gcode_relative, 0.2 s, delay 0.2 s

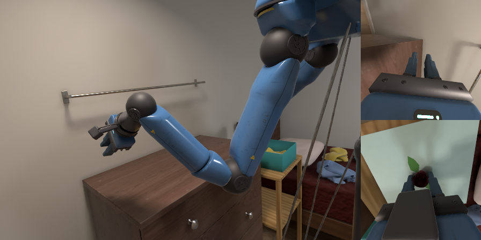R 613 -536 54, 20 0 -98, 0 -100 0, 39. L 494 542 381, 81 12 -58, 59 -15 79, 22. Base. Camera -112 800 558, 70 -69 -18, -71 -70 -10

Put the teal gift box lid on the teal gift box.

T1 G91 G1 X0.3 Y-0.1 Z19.6 A0.0 B0.0 C0.0 S33.0
